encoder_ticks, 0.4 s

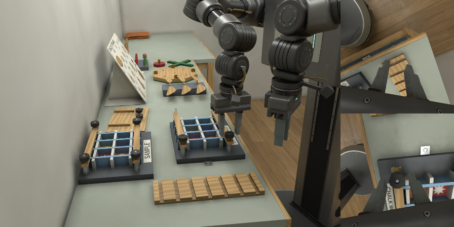R joints 102 -14 -110 86 -68 13 -67, 450 87 850, 0 0 -100, 98 -21 0, 40. L joints 119 44 -119 124 -71 12 108, 445 302 922, 0 0 -100, 85 52 0, 28. Torso joints 660. Base. Camera 982 857 1304, -37 -85 -39, -91 41 -4
3210,1885,802,3024,1272,2200,1286,40,3397,2544,691,3457,1236,2183,3280,28,660,0,0,2048

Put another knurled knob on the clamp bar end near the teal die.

3238,2016,802,3134,1267,2190,1249,40,3341,2372,735,3320,1256,2208,3464,42,660,0,0,2048
